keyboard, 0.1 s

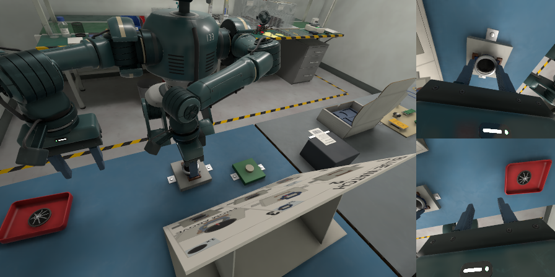R -237 348 250, 1 100 0, -91 1 -42, 53. L -12 425 335, 11 99 5, -39 0 92, 48. Base. Camera 470, 6 69 73, 100 -9 0

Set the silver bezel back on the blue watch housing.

L> d1 f1 w1 x18
